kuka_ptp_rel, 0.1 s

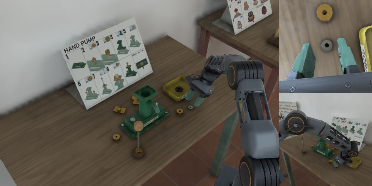R joints 59 57 71 28 73 -136, 400 -394 47, 23 49 -84, 90 -44 0, 42. Torso joints 484. Camera 161 577 1009, 34 -64 -69, -88 -47 0

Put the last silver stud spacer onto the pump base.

PTP_REL {A1 -0.01, A2 0.00, A3 -0.05, A4 -0.25, A5 0.09, A6 -0.42}
